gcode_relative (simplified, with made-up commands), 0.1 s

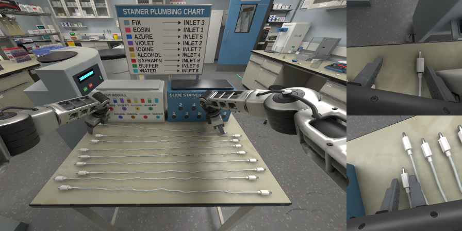R 580 -256 22, -5 -50 -87, -100 10 0, 19. L 613 420 17, 14 48 -87, 96 -28 0, 78. Base. Head 0 37. Camera 127 0 462, 80 0 -60, 0 -100 0

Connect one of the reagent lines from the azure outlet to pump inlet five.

T1 G91 G1 X0.5 Y-0.1 Z-1.6
